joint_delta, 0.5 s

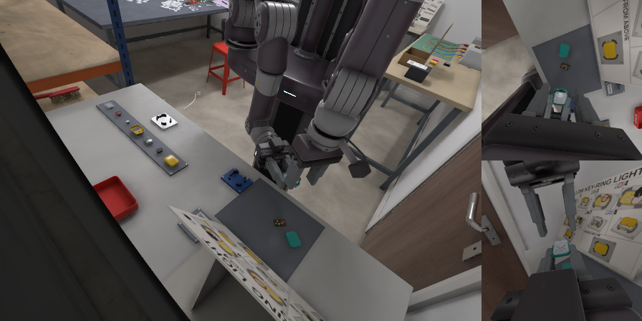R joints -52 43 67 70 -5 -90 0, 353 222 978, 54 84 0, 84 -54 0, 32. L joints 12 28 -1 130 2 23 -136, 371 251 1025, 0 -1 -100, 84 -55 1, 48. Torso joints 797. Base. Camera 752 311 1414, -60 -36 -72, -63 77 14

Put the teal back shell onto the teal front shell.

R500499501501500499500468 L569643529381499447432500 B500500500
